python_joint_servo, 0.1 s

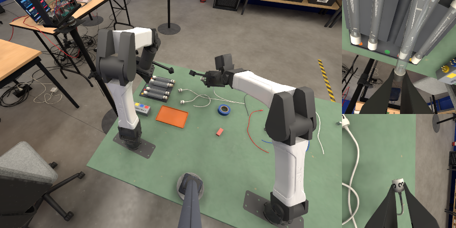R joints 42 43 71 21 99 105, 516 136 882, 62 35 -70, 66 26 71, 18. L joints -13 13 99 68 114 94, 375 403 878, -10 39 -92, -96 -29 -2, 17. Camera -97 31 1433, 50 25 -83, 44 -90 0
right.servo_j([0.737, 0.751, 1.247, 0.365, 1.724, 1.825])
right.gripper.move(0.018)
left.servo_j([-0.231, 0.227, 1.729, 1.193, 1.984, 1.645])
left.gripper.move(0.017)

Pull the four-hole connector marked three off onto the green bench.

right.servo_j([0.711, 0.872, 1.068, 0.500, 1.556, 1.839])
right.gripper.move(0.008)
left.servo_j([-0.267, 0.298, 1.696, 1.122, 1.917, 1.500])
left.gripper.move(0.007)
